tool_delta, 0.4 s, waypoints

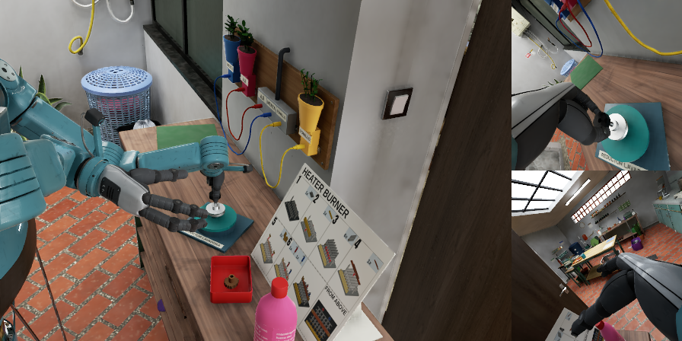R -85 428 586, 90 25 36, 36 3 -93, 96, tips 15 -12 123, 21 106 124, 4 106 125. L -79 750 1036, 0 100 0, 21 0 -98, 15, tips 15 -25 124, 16 -66 125, 6 -44 63. Base. Camera 877, 3 54 84, 100 -5 0

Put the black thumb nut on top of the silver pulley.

R500500500 L503498510500501499486t502481494i502519494m500500500
